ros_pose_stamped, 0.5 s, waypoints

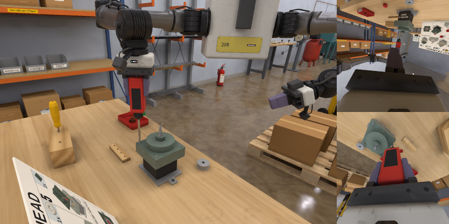R 518 -417 288, -1 0 -100, -3 -100 0, 42. L 443 30 231, -4 -91 -42, 100 -4 0, 0. Base. Camera 1073 -327 467, -91 0 -41, -1 100 2
right_pose: {position: {x: 0.5182, y: -0.4174, z: 0.2879}, orientation: {x: -1.000, y: 0.016, z: 0.006, w: 0.001}}
right_gripper: {position: 0.0418}
left_pose: {position: {x: 0.4433, y: 0.0298, z: 0.2305}, orientation: {x: 0.609, y: 0.582, z: -0.388, w: 0.375}}
left_gripper: {position: 0.0000}
base: {forward: 0.0000, left: 0.0000, turn_left: 0.000}

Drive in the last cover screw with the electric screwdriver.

right_pose: {position: {x: 0.5172, y: -0.4176, z: 0.2785}, orientation: {x: -1.000, y: 0.017, z: 0.003, w: -0.002}}
right_gripper: {position: 0.0318}
left_pose: {position: {x: 0.4425, y: 0.0304, z: 0.2301}, orientation: {x: 0.609, y: 0.582, z: -0.388, w: 0.374}}
left_gripper: {position: 0.0002}
base: {forward: 0.0001, left: 0.0001, turn_left: 0.000}
